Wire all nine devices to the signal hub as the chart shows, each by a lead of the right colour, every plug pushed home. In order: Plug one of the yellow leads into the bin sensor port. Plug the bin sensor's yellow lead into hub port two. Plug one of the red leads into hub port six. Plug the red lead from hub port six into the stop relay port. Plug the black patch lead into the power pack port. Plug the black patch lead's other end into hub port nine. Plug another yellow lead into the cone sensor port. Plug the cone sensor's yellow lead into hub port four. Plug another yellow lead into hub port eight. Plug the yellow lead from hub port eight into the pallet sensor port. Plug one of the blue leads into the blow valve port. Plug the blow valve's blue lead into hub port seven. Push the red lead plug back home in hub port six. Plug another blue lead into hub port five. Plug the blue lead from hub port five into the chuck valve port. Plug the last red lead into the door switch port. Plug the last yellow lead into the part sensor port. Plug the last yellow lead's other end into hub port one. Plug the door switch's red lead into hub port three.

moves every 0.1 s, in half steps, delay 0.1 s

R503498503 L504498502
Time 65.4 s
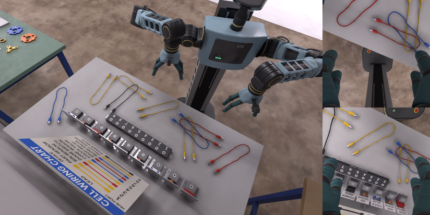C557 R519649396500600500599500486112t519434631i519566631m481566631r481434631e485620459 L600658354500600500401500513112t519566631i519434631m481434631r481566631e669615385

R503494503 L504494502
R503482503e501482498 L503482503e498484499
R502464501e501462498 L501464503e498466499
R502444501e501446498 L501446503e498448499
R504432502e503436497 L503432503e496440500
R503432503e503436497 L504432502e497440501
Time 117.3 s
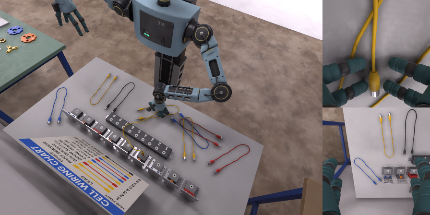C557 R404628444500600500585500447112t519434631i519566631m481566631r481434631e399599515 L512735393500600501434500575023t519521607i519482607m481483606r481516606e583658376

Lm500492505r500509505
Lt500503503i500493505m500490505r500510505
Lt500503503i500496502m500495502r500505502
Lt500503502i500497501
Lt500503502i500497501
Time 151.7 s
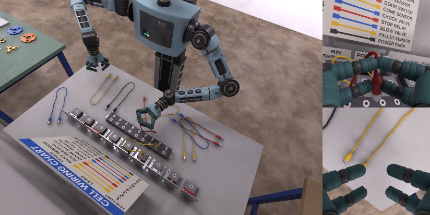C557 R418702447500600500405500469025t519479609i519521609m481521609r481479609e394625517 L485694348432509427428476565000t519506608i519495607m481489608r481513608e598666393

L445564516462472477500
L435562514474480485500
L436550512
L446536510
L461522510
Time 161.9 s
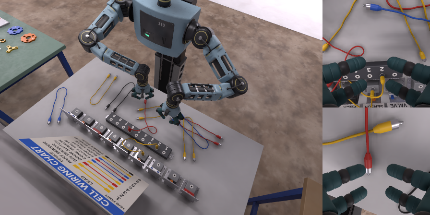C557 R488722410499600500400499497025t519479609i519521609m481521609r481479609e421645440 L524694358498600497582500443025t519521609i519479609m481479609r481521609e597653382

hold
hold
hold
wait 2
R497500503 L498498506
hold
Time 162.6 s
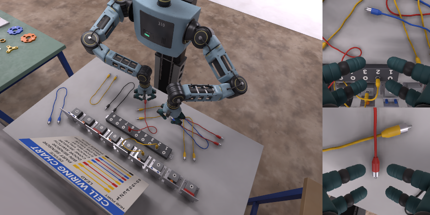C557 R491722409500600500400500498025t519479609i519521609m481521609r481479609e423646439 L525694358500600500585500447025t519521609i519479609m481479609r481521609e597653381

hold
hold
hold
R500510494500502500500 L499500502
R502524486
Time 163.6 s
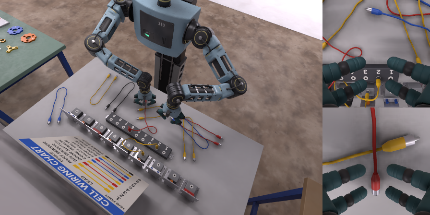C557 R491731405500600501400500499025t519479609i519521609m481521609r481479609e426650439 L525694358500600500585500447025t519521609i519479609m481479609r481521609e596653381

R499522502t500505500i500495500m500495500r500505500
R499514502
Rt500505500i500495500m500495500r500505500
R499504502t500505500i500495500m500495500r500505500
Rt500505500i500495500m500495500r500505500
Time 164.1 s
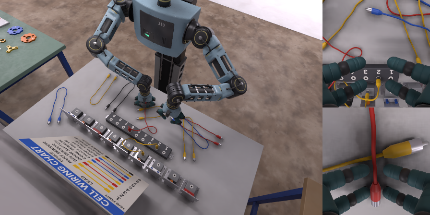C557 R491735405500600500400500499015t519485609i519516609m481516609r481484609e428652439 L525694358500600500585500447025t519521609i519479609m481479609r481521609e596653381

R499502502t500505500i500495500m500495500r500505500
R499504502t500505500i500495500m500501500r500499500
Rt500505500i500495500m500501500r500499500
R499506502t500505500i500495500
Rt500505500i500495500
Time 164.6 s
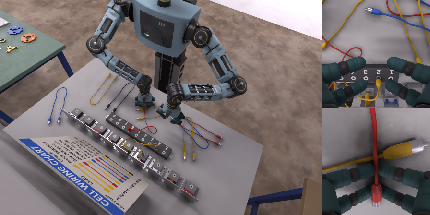C557 R491735405500600500400500499001t519492609i519509609m481514609r481486609e428652439 L525694359500600500585500447025t519521609i519479609m481479609r481521609e596653381

Rt500502498i500496498m500496498r500504498
Rt500506494i500489492m500489493r500511493
Rt500510491i500484487m500484488r500516488
Rt500511491i500483486m500484487r500516487
hold
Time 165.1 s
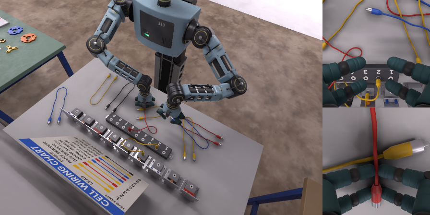C557 R491735405500600500400500499000t519492608i519509608m481513608r481488608e428652439 L525694358500600500585500447025t519521609i519479609m481479609r481521609e596653381

Ri500484487r500515488
hold
R497500501
R494490500
R482470490502500496500
R469444476503500488500
R452426465505500474500
R441418454505500457500
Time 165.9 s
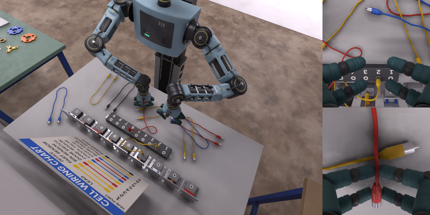C557 R488732403502600501400502499000t519492608i519509608m481512608r481488608e425650440 L525694358500600500585500447025t519521609i519479609m481479609r481521609e596653381

R435422449501500442500
R433428448494502432500
R437436449485504428500
R438442452476506429500
R441446454468510432500
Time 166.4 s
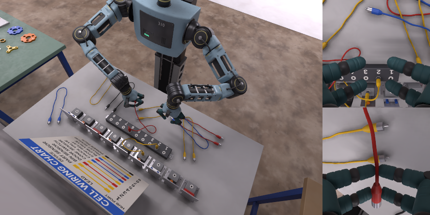C557 R478717394538592500408538499000t519492608i519509608m481512608r481488608e410648452 L525694358500600500585500447025t519521609i519479609m481479609r481521609e597653381

R441448455459514437500
R440450457452518443500
R439452459446524449500
R438454461442530458500
R440456462438536467500
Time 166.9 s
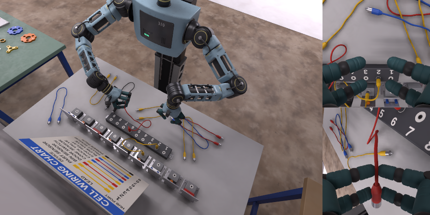C557 R467705384571565473431572490000t519492608i519509608m481512608r481488608e402655469 L525694358500600500585500447025t519521609i519479609m481479609r481521609e597653381

R439458464438542476500
R441462464438546487500
R442464467441550497500
R444466468444554505500
R446470469450556511500
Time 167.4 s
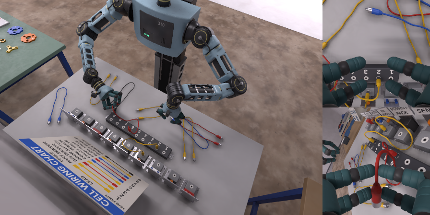C557 R455696375566534434438575476000t519492609i519509608m481512608r481488608e403663485 L525694359500600500585500447025t519521609i519479609m481479609r481521609e597653381

R448474469455556518500
R454476470462554523500e490482498
R458478471467554527500e473456471
R459482470473554532500
R454492470480556537500
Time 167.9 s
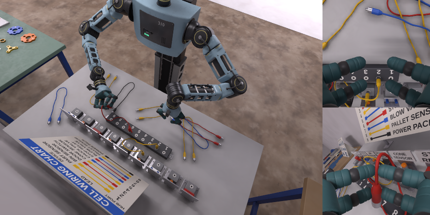C557 R444690367534516407421559482000t519492608i519509608m481512608r481488608e403663489 L525694359500600500585500447025t519521609i519479609m481479609r481521609e597653381

R451502466486556544500 L501498503
R452512465492558549500
R457526462498558551500
R464544463503558554500
R474564469509556551500
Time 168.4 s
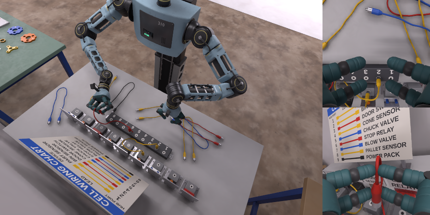C557 R434690360493509401406533510000t519492608i519509608m481512608r481488608e403660478 L525694359500600500585500447025t519521609i519479609m481479609r481521609e597653381

R484580476512552549500
R493580486512540540500
R499566493509526525500
R503546499
hold
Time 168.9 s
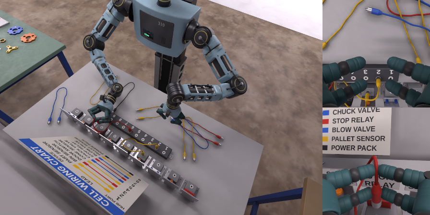C557 R429704354460508409408502540000t519492608i519509608m481512608r481488608e415669465 L525694358500600500585500447025t519521609i519479609m481479609r481521609e597653381

hold
R501504503
hold
hold
hold
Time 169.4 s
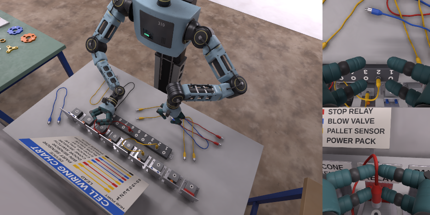C557 R429708354458508410409500542000t519492608i519509608m481512608r481488608e418670464 L525694359500600500585500447025t519521609i519479609m481479609r481521609e597653381

hold
R499502502
R499506502498500499500
R499510502
R498512504497500497500
R500512504
R501512503
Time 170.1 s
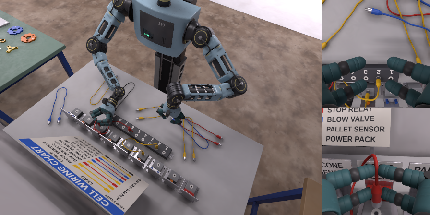C557 R429709354458508410409501542000t519492608i519509608m481512608r481488608e419671464 L525694359500600500585500447025t519521609i519479609m481479609r481521609e597653381

R501512503499500497500
R499512502
R499512502
R499512502
R500512504505500498500
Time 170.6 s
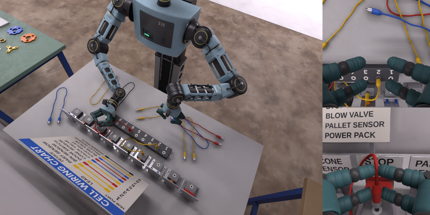C557 R429712354458508410409503542000t519492608i519509608m481512608r481488608e420672464 L525694359500600500585500447025t519521609i519479609m481479609r481521609e597653381

R502512505509500495500
R502512505510500496500
R502514505
R502516505
R502518505503500499500
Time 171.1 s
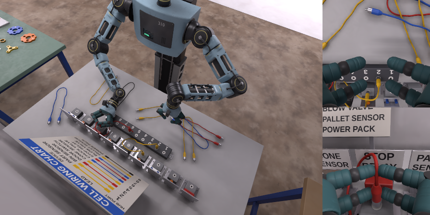C557 R430714354458512410409503542000t519492608i519509608m481513608r481488608e420672464 L525694359500600500585500447025t519521609i519479609m481479609r481521609e597653381

R502518505
hold
R500510504
R500502504
R502498505
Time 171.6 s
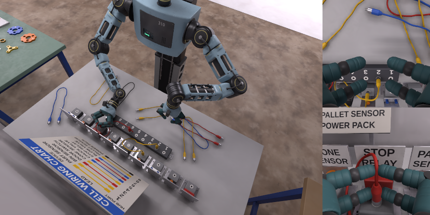C557 R430716355458514410410503543000t519492608i519509608m481513608r481488608e421672463 L525694359500600500585500447025t519521609i519479609m481479609r481521609e596653381

hold
hold
hold
R500500504t500510492i500485488m500485489r500514489
R499500502t500502497i500494495m500493495r500506495
Rt500488502i500509502m500507502r500493502
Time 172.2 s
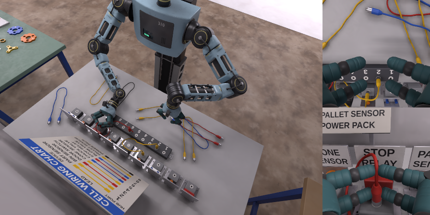C557 R430716354458514410410503542000t519492608i519509608m481513608r481488608e420672464 L525694359500600500585500447025t519521609i519479609m481479609r481521609e597653381

Rt500483504i500519504m500515504r500484504
Rt500480505i500522505m500516504r500483505
Ri500514503r500487503
Rt500494500m500505501r500495501
Rt500499500
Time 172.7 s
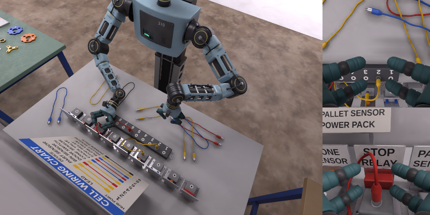C557 R430716354458514410410503542039t519472613i519528612m481528612r481472612e420672463 L525694359500600500585500447025t519521609i519479609m481479609r481521609e597653381

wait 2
R501498503
R500498504
R502498505
R502498510
R506496516
R511490526
R519466538500498500500
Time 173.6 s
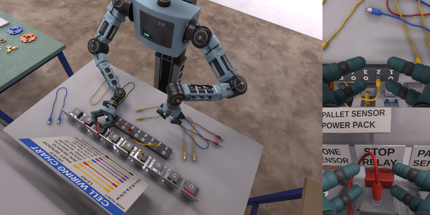C557 R430716355458514410409503542040t519472613i519528612m481528612r481472612e420672464 L525694359500600500585500447025t519521609i519479609m481479609r481521609e597653381

R529442545500490500500
R543428538500472500500
R554424525498450499500t500493506i500509507m500509507r500491507
R566432513498436499500t500490510i500509510m500509510r500491510
R574438510496432498500i500510510m500510510r500490510
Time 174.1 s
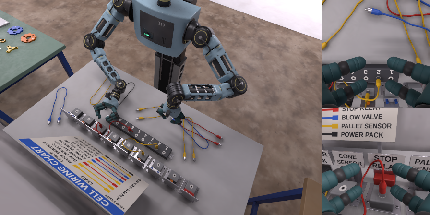C557 R437706362470515406405503531042t519470614i519529613m481529614r481471613e412669471 L525694359500600500585500447025t519521609i519479609m481479609r481521609e597653381

R570426519497446488500t500494506i500506506m500506506r500494506
R555410534498466475500
R522414551499486456500
R489434563500502444500
R462462564502512434500
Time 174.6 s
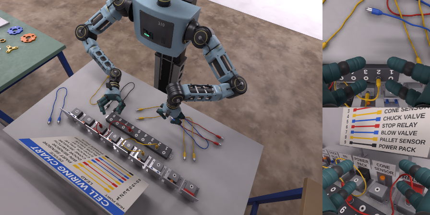C557 R449691366502514401401514500063t519460624i519540623m481540623r481460623e402660478 L525694359500600500585500447025t519521609i519479609m481479609r481521609e597653381

R450482561504518430500
R444498555506522429500
R446506551508526430500
R447512547510530430500
R449516544511534433500
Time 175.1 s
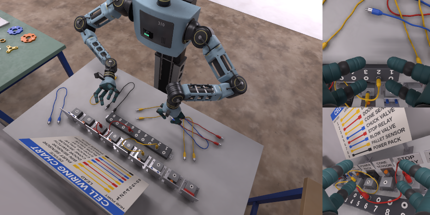C557 R440687378498517402419558512063t519460624i519540623m481540623r481460623e399657492 L525694359500600500585500447025t519521609i519479609m481479609r481521609e597653381

R452518543512536436500
R452518541514538436500
R457520540513542438500
R460518539512544440500
R464518539514546441500e497492512
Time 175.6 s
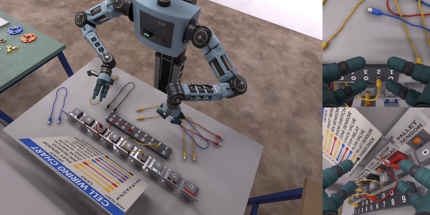C557 R430691386484530406459585534063t519460624i519540623m481540623r481460623e398655500 L525694359500600500585500447025t519521609i519479609m481479609r481521609e597653381

R466516540513548443500e497490507
R468514541514550445500
R472512540514550447500t500505494i500492492m500492492r500508492
R474512541514552447500t500514487i500487487m500486487r500514487
R478510541513554449500i500488488 L499500502
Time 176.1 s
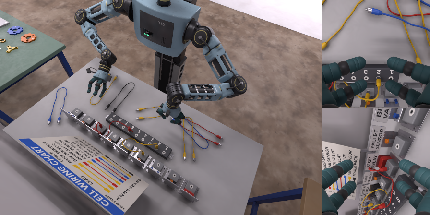C557 R423694394470547417508588547061t519461623i519538622m481538622r481462622e398654503 L525694359500600500585500447025t519521609i519479609m481479609r481521609e597653381

R480508542515556450500t500510491i500491491m500491491r500509491 L491500507
R483506541514556452500t500507496i500492496m500492496r500508496 L477500514501500503500
R485504541516556452500t500503499i500495498m500495498r500505498 L448506526505496509500
R487502542515558454500t500502499m500498499r500502499 L421512538512492518500
R487500542515558454500t500504498i500495498m500495498r500505498 L392518550520488524500
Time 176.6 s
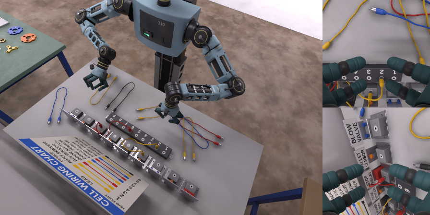C557 R418697403462566435555572542029t519477610i519523610m481523610r481477610e398654502 L521694360499600501585502448025t519521609i519479609m481479609r481521609e594655381

R489500541515560454500t500502500i500499500m500499500r500501500 L374524557528484525500
R489498541514560456500t500501500i500499500m500499500r500501500 L362526565529484519500
R489498541516562457500 L356524569524488510500
R489496541516560457500 L352524572515494500500
R489494541518560458500 L351524576505500493500e353518492
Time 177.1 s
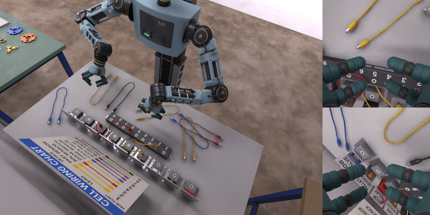C557 R416697412464583458587547518025t519479609i519520609m481520609r481480609e398654501 L497699371485597517588520458025t519521609i519479609m481479609r481521609e576666380

R489492541517560459500 L351530576495504491500e350504495
R489492541519562460500 L352534574487506490500
R488490543519562460500 L357546572481506490500
R486490544520562458500 L363556568477506488500
R482488547519560460500 L378572563474504489500
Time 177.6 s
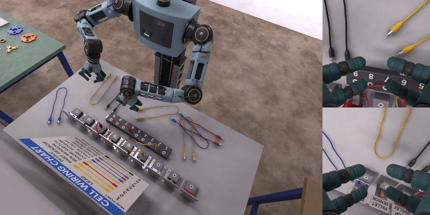C557 R414697420477596482596520482025t519479609i519520609m481520609r481480609e398654500 L467706386493598516589514456025t519521609i519479609m481479609r481521609e546668381

R480488548520556463500 L394580555473502491500
R479490545517544470500 L425574540479500493500
R479492539511532479500 L452558525484500497500
R486494527507518488500 L477536512
L491518505
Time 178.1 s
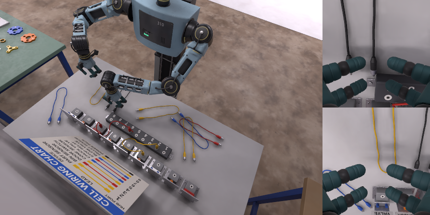C557 R410695430497600498587501450025t519479609i519520609m481520609r481480609e397651505 L447720396501600502589500454025t519521609i519479609m481479609r481521609e523666391

hold
hold
L502502501500500500500
L502500501
hold
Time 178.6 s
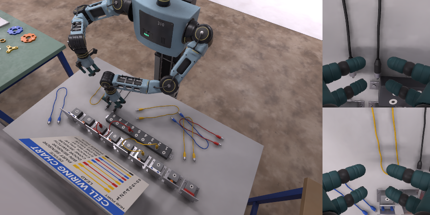C557 R409695432500600500585500447025t519479609i519520609m481520609r481480609e397650506 L445723396500600500589500454025t519521609i519479609m481479609r481521609e522666392

hold
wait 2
R504498500 L505500498
R506498500
hold
L504498500
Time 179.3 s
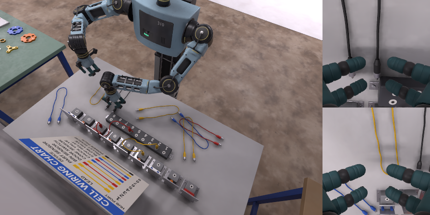C557 R409695432500600500585500447025t519479609i519520609m481520609r481480609e397650506 L446723396501600500589499454025t519521609i519479609m481479609r481521609e522666392

hold
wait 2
L502512501
L504528502
L504544500
L504550500501498503500
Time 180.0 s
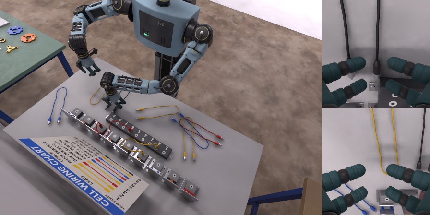C557 R409695432500600500585500447025t519479609i519520609m481520609r481480609e397650506 L446725396501600500589499454025t519521609i519479609m481479609r481521609e522667393

L503548499
L504540500
L504530500
L503520499t500495500i500505500m500505500r500495500
L503512499
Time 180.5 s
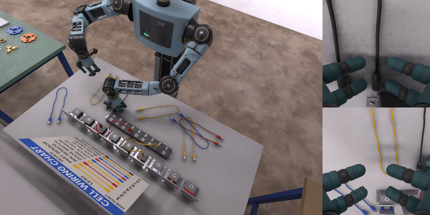C557 R409695432500600500585500447025t519479609i519520609m481520609r481480609e397650506 L446734396500600500589500454025t519521609i519479609m481479609r481521609e522669395

L502506501t500495500i500505500m500505500r500495500
L504504502t500495500i500505500m500505500r500495500
Lt500495500i500505500m500505500r500495500
L504504502t500495500i500505500m500505500
L502506501t500495500i500505500m500499500r500501500
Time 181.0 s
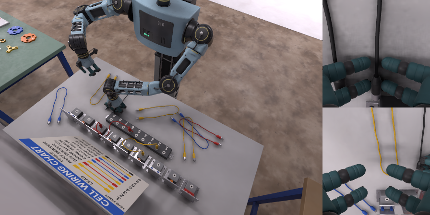C557 R409695432500600500585500447025t519479609i519520609m481520609r481480609e397650506 L446735396499600500589501454011t519513609i519486609m481486609r481514609e522669395

Lt500495500i500505500
Lt500495500i500505500
L504506500t500496501i500504501r500501501
L504508500t500499499i500502499m500502499r500498499
Lt500495496i500509494m500510495r500491495
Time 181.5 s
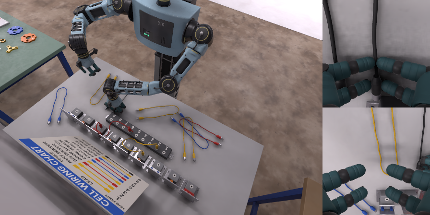C557 R409695432500600500585500447025t519479609i519520609m481520609r481480609e397650506 L446735396499600500589501454001t519508609i519491609m481485608r481515608e522669396

Lt500491492i500515488m500515489r500485489
Lt500490492i500516487m500516488r500484488
Li500515488r500485489
hold
Lm500514490
L504500502
L504490502
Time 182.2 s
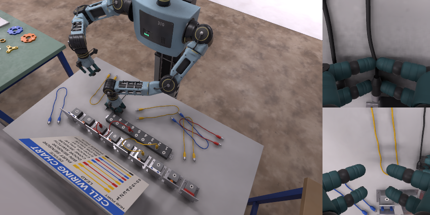C557 R409695432500600500585500447025t519479609i519520609m481520609r481480609e397650506 L446735396499600500589501454000t519507607i519492607m481488607r481513607e522669396

L514474504501496498500
L530452506502486496500m500514489
R505498498 L558444512502474494500
R512500492 L588450518505458493500
R524508480499502497500 L610462523506446492500
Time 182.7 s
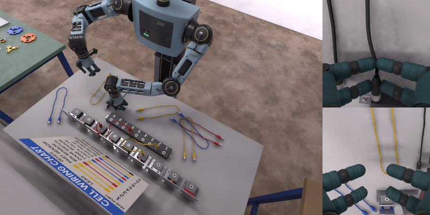C557 R409695431500600500585500447025t519479609i519520609m481520609r481480609e397650506 L451729397501600501593499462000t519507607i519493607m481488607r481512607e526670393

R538516466497504492500 L620474525507436490500
R556526450495504487500 L620482525504432491500
R571534434494504482500 L615488525501430492500
R584538420495498485500 L605490523498428495500e594526509
R586538408499490493500 L595488521496428498500
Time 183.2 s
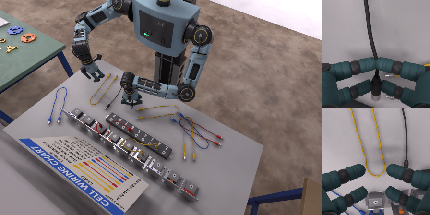C557 R418699422507600498583493445025t519479609i519520609m481520609r481480609e399656499 L473724402503600505600496505000t519506607i519494607m481488607r481512607e545678391

R584540405500484504500 L587482521493432501500
R575544410502480516500 L578476522491440505500
R560544425500482520500 L567474522492454503500
R541540450500486515500 L555480519495472502500
R523530471 L539488514
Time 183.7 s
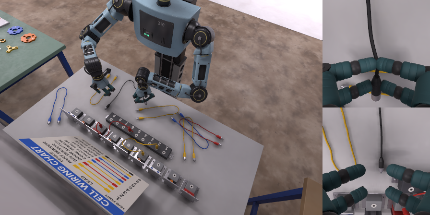C557 R433708405503600500589497454025t519479609i519520609m481521609r481480609e406665478 L489720405499600501589500545000t519506607i519494607m481488607r481512607e562681394

hold
R503508497
R502502501499500502500
hold
hold
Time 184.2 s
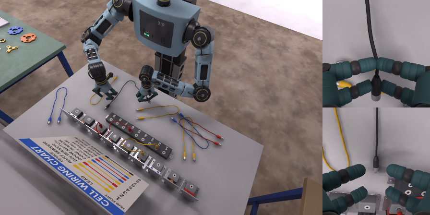C557 R434711402500600500590500456025t519479609i519520609m481520609r481480609e409667474 L493719407500600500588500548000t519506607i519494607m481488607r481512607e567682395

hold
hold
R499500502
L499500502
hold
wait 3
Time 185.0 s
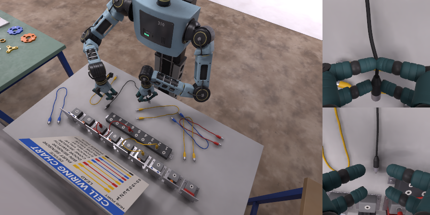C557 R434711402500600500590500456025t519479609i519520609m481520609r481480609e409667474 L493719407500600500588500548000t519506607i519494607m481488607r481512607e566682395

R502514501
R502534501500502500500
R502564501500504500500
R503588499500506500500
R503594499
R502586501497504501500
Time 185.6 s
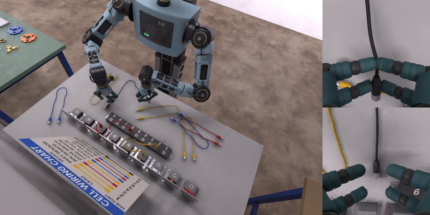C557 R434720402500600501589500455025t519479609i519520609m481520609r481480609e411669475 L493719407500600500588500548000t519506607i519494607m481488607r481512607e566682395

R501568503
R501550503
R502534501
R502522501500500500500t500505500i500495500m500495500r500505500
R502512501
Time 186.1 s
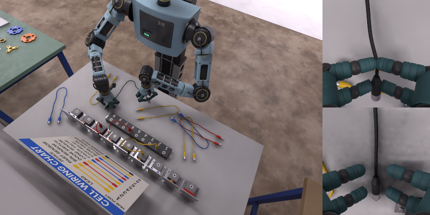C557 R434733402500600500588500453025t519479609i519521609m481520609r481480609e414672475 L493719407500600500588500548000t519506607i519494607m481488607r481512607e566682395

R502506501t500505500i500495500m500495500r500505500
R502504501t500505500i500495500m500495500r500505500
Rt500505500i500495500m500495500r500505500
R501504503t500505500i500495500m500495500r500505500
Rt500505500i500495500m500501500r500499500
